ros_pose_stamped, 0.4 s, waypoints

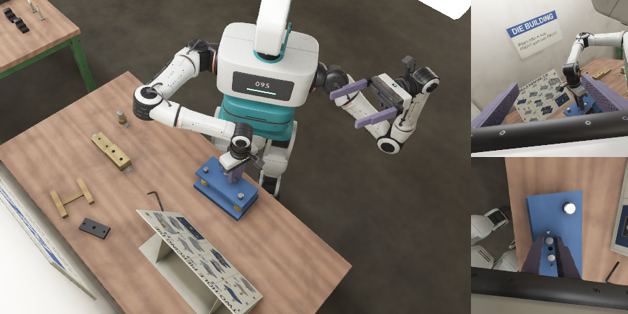R 368 -35 117, 4 -2 -100, 73 -68 4, 24. L 282 251 491, 51 -85 -15, -85 -47 -22, 128. Base. Camera 1023 2 1283, -54 -4 -84, -18 98 7
right_pose: {position: {x: 0.3683, y: -0.0352, z: 0.1172}, orientation: {x: 0.916, y: 0.400, z: 0.013, w: 0.015}}
right_gripper: {position: 0.0237}
left_pose: {position: {x: 0.2822, y: 0.2505, z: 0.4910}, orientation: {x: 0.614, y: -0.446, z: 0.599, w: 0.256}}
left_gripper: {position: 0.1280}
base: {forward: 0.0000, left: 0.0000, turn_left: 0.000}

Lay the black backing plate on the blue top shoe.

right_pose: {position: {x: 0.3970, y: -0.0887, z: 0.1481}, orientation: {x: 0.936, y: 0.347, z: 0.044, w: 0.030}}
left_pose: {position: {x: 0.2822, y: 0.2504, z: 0.4908}, orientation: {x: 0.614, y: -0.446, z: 0.600, w: 0.256}}
